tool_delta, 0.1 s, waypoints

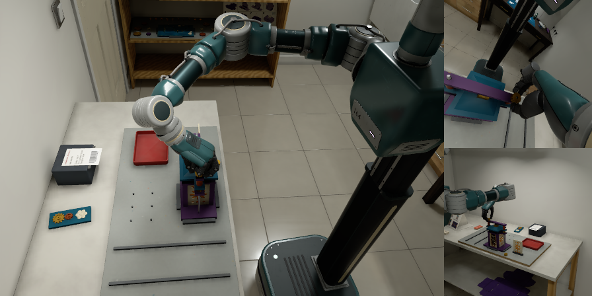R -19 682 585, 0 100 1, 99 0 -12, 23, tips 14 28 124, 24 65 125, 7 67 126, -10 43 56, -22 42 51. Base. Camera 916, 4 71 70, 100 -6 0

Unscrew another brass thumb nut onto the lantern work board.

R501500500499499560503t500499500i500501500m500501499r500500500l500500500 B500500500
